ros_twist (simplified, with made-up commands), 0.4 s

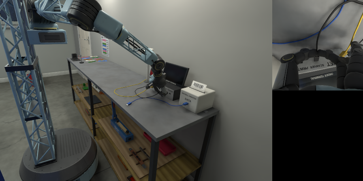R 728 -388 37, 35 27 -90, -17 96 22, 0, tips 0 -14 158, 30 110 168, 0 8 160, -30 110 168. Camera 109 -1228 480, 42 82 -38, 90 -44 2

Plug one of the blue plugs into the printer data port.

twist: {linear: {x: 0.016, y: 0.001, z: 0.002}, angular: {x: 0.00, y: 0.00, z: 0.00}}
gripper: {position: 0.000}
thumb: {thumb_x: 0.000, thumb_y: 0.008, thumb_z: -0.003}
index: {index_x: 0.000, index_y: -0.023, index_z: 0.013}
middle: {middle_x: 0.000, middle_y: -0.012, middle_z: -0.008}
ring: {ring_x: 0.000, ring_y: -0.024, ring_z: 0.013}
